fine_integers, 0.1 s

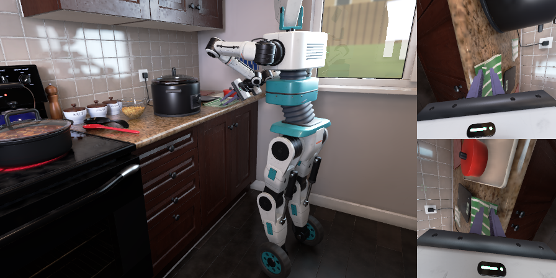R 522 -114 943, 78 24 -57, -55 -17 -82, 17. L 463 78 941, 79 24 -57, 55 17 82, 20. Base. Camera -678 1246 1226, 71 -64 -31, -68 -74 -3
52234,-11430,94266,-18302,13500,-7063,1698,46280,7790,94088,14117,19167,9957,1993,0,0,0

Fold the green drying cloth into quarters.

51601,-11555,94458,-18217,13472,-7057,1698,45590,7577,94285,14121,19221,10127,1993,21,-5,-5
